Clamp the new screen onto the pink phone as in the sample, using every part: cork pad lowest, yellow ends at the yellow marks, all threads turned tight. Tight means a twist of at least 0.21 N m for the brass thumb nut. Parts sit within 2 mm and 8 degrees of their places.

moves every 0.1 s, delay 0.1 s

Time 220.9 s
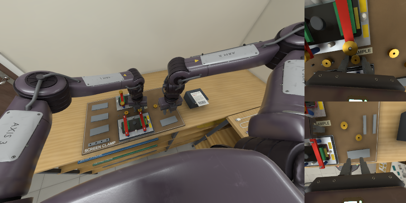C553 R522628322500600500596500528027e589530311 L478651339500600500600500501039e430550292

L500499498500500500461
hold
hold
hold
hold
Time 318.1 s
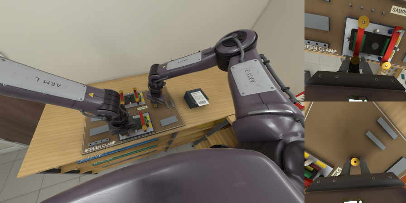C553 R506651348500600499587499451027e562539323 L465637296500600500583501556034e418513278

L500500498501446500500
L499499498501442500500e488513501
L499499499500442500500
L500500499500442500500
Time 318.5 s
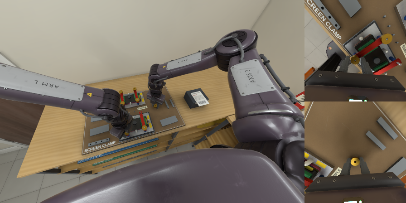C553 R506651348500600499587499451027e562539323 L465637296500600500523500597034e412519278

L501500499500441500500
L500499499501441500500e492513501
L500499499501442500500
L500500498500442500500
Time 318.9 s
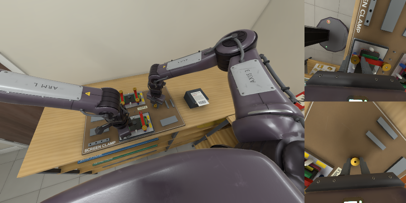C553 R506651348500600499587499451027e562539323 L465637296500600500438500578034e407525278

L500500498500442500500e494514501
L500499499500442500500
L500499499500442500500
L500500499500442500500e495512500
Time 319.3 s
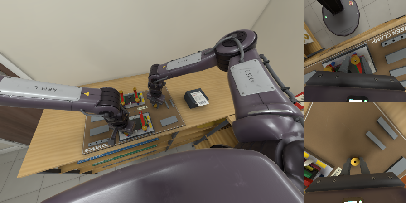C553 R506651348500600499587499451027e562539323 L465637296500600500400500500034e404531278

L500500499500441500500
L500499499500441501500
L500500499500442501500
L500500499500442500500e495510499
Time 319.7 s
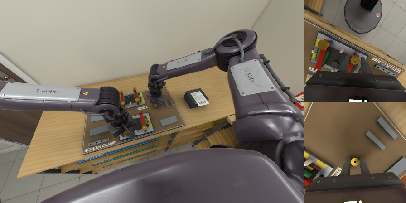C553 R506651348500600499587499451027e562539323 L465637296500600500438500422034e402537278

L500499499500442500500
L500499498500442500500
L501500499500441500500e499503500
L500500499500441500500e503496501
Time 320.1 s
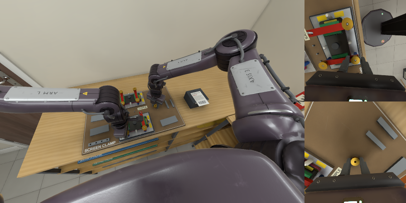C553 R506651348500600499587499451027e562539323 L465637296500600499522499403034e400540278

L500499499500443500500
L500499499500452500500
L500500499500463500466
L500500499500479500500
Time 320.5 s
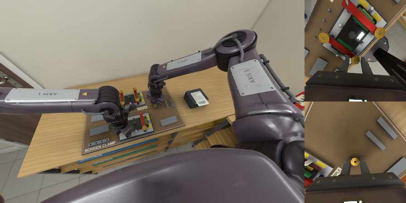C553 R506651348500600499587499451027e562539323 L465637296500600500585500447034e399543278

L500499499500493500500
hold
hold
hold
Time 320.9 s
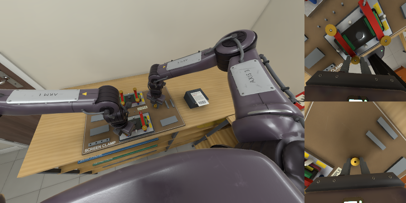C553 R506651348500600499587499451027e562539323 L465637296501600500591499458025e399543277

hold
hold
L500500499500515500500e502495501
L500500499501532500500
L500500499501545500500
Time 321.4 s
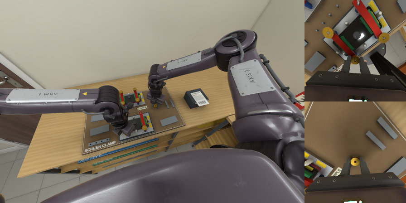C553 R506651348500600499587499451027e562539323 L465637296501600500578499438025e400541278

L500500499500553500500e506488502
L500500499500557500500
L500500499500558500500
L500500499500559500500
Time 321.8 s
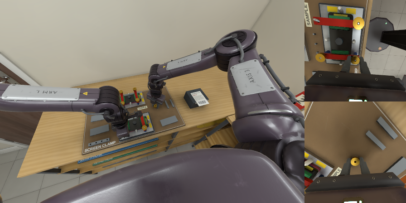C553 R506651348500600499587499451027e562539323 L465637296500600499505499400025e401536278

L500500499501559500500e506487501
L500500499501558500500
L500500499500558500500
L500500499500558500500e507487501
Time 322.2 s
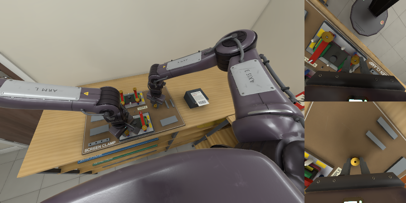C553 R506651348500600499587499451027e562539323 L465637296500600499425500434025e404531279

L500500499500559500500
L500500499500559500500
L500500499500558500500e507486500
L500500499500558500500
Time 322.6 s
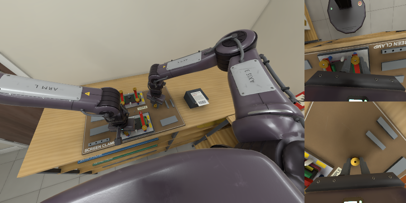C553 R506651348500600499587499451027e562539323 L465637296500600500402500518025e408525279

L500500499500559500500
L500500499500559500500e510487500
L500500499500558500500
L500500499500558500500e512488500
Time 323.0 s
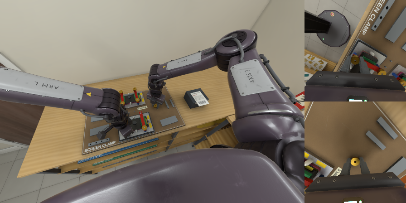C553 R506651348500600499587499451027e562539323 L465637296500600500463500593025e412519279

L501500499500558500500
L501500499500558500500
L501500499500559500500e504497500
L501500499500559500500
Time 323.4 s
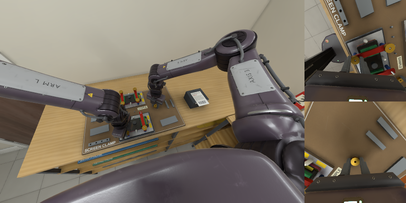C553 R506651348500600499587499451027e562539323 L465637296500600500550500587025e416514278

L501500499500556500500
L500500499500548500500
L500500499500537500510
L500500499500521500509
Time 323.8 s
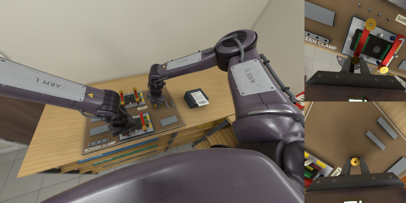C553 R506651348500600499587499451027e562539323 L465637296500600501591500542025e420511277

hold
L500500499500501500500
hold
hold
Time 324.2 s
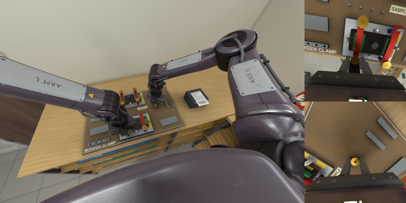C553 R506651348500600499587499451027e562539323 L465638296500600500593500536034e420510277

hold
hold
L500499498500481500500
L500499498500462500500
L500500499500451500500e490512503
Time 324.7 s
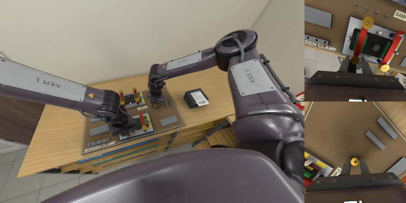C553 R506651348500600499587499451027e562539323 L465637296500600500580500561034e418512278

L499500500500445500500
L499499500500442500500
L500499499500441500500e488514501
L500500498500442500500
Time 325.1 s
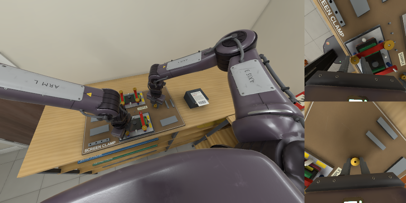C553 R506651348500600499587499451027e562539323 L466637296500600500504500600034e413518278

L500500498500442500500
L500499499500442500500e491513501
L500499499500442500500
L500499499500441500500
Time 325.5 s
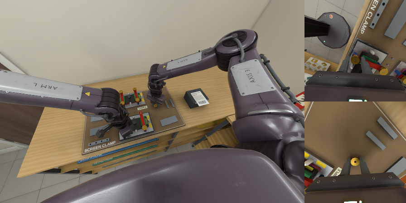C553 R506651348500600499587499451027e562539323 L465637296500600500425500566034e408524278

L500500499501441500500e493513501
L500500499500442500500
L500499498500442500500
L500499499500442501500
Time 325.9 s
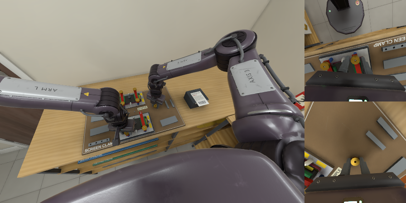C553 R506651348500600499587499451027e562539323 L465638296500600500402500482034e404531278

L500500499500442500500e496512500
L500500499500442500500
L500499499500442500500
L500499499500441500500e497511500
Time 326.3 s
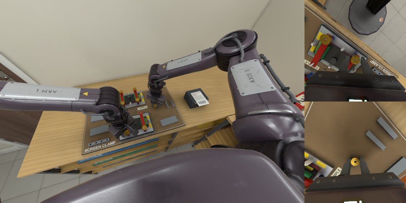C553 R506651348500600499587499451027e562539323 L465637296500600500452500412034e402536278

L500500498500442500500
L500499499500448500500
L500499499500457500466
L500500499500475500500
